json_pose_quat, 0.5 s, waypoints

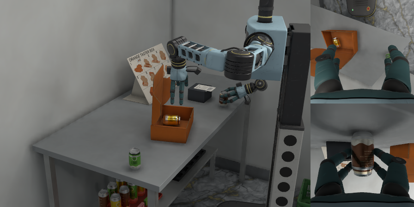R 222 -372 58, 91 2 -41, -2 100 0, 45, tips 19 -29 130, 19 32 131, -19 29 131, -19 -27 131. L 381 257 311, 0 -26 -97, 1 97 -26, 112, tips 19 66 131, 19 -66 131, -19 -66 131, -19 66 131. Base. Camera 127 1829 922, 21 -90 -38, -98 -22 0
{"right": {"position": [0.222, -0.372, 0.058], "rotation": [0.543, -0.009, 0.839, 0.004], "gripper": 0.045, "thumb": [0.019, -0.029, 0.130], "index": [0.019, 0.032, 0.131], "middle": [-0.019, 0.029, 0.131], "ring": [-0.019, -0.027, 0.131]}, "left": {"position": [0.381, 0.257, 0.311], "rotation": [0.001, -0.006, -0.991, 0.131], "gripper": 0.112, "thumb": [0.019, 0.066, 0.131], "index": [0.019, -0.066, 0.131], "middle": [-0.019, -0.066, 0.131], "ring": [-0.019, 0.066, 0.131]}, "base": [0.000, 0.000, 0.000]}

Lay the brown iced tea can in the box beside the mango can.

{"right": {"position": [0.220, -0.372, 0.060], "rotation": [0.541, -0.009, 0.841, 0.005], "gripper": 0.030, "thumb": [0.019, -0.019, 0.128], "index": [0.019, 0.015, 0.127], "middle": [-0.019, 0.013, 0.127], "ring": [-0.019, -0.011, 0.127]}, "left": {"rotation": [0.000, -0.006, -0.991, 0.133]}, "base": [0.000, 0.000, -0.001]}
